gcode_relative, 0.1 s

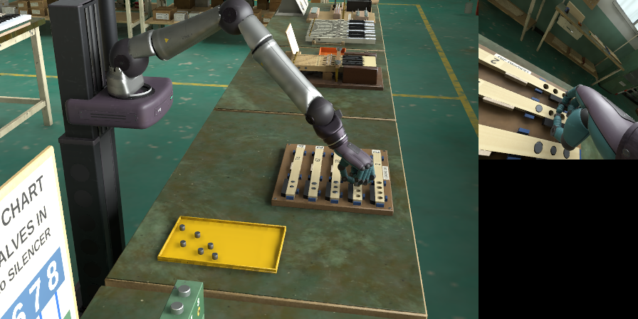R 747 -125 856, 0 0 -100, 98 -20 0, 1, tips 18 34 106, 19 55 108, 6 45 63, -10 42 56, -22 42 51. Base. Camera 697 -1621 1621, -17 89 -42, 98 18 0

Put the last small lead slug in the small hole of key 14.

G91 G1 X0.8 Y2.1 Z-0.3 A0.0 B0.0 C0.0 S0.0
